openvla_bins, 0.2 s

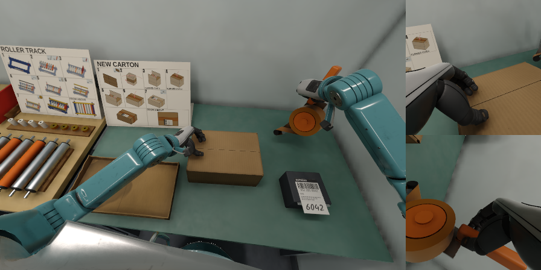R 381 -130 563, 66 7 75, -58 -58 57, 16, tips 17 30 124, 21 62 125, 5 61 124. L -5 40 604, 57 47 67, -6 84 -54, 44, tips 15 -17 124, 21 -76 126, 4 -76 125. Base. Head 12 52. Camera 624, 0 -62 -79

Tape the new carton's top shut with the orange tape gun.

117 124 126 135 112 89 3 128 128 128 128 128 128 128 128 128 128 128 128 128 128 128 120 128 128 128 128 128 128 128 128 128 128 128 128 128 128
